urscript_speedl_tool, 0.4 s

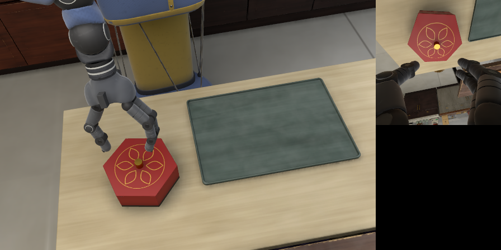R -195 707 461, 13 92 -38, 99 -16 -4, 89, tips 0 -57 177, 15 55 178, -15 56 178. Camera 1693, -6 81 58, 100 7 0

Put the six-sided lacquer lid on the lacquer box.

speedl(in_tool([0.004, -0.005, -0.107, -0.30, -0.72, 0.00]), a=5)
rq_move(105)
set_thumb([0.000, 0.000, 0.000])
set_index([0.000, 0.000, 0.000])
set_middle([0.000, 0.000, 0.000])
